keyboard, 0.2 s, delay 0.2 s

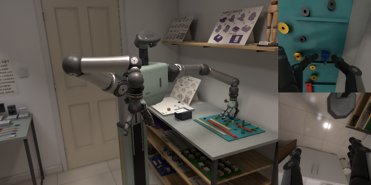R -29 449 984, 0 100 0, 75 1 66, 126, tips 0 -75 145, 23 74 147, 0 74 147, -23 74 147. L 763 761 1802, 1 100 0, 95 -1 32, 34, tips 0 27 145, 23 -103 129, 0 -25 147, -23 -103 129. Base. Camera 800, -1 27 96, 100 5 0

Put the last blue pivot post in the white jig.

L> x18 thumb 0 -6 0 middle 0 7 0
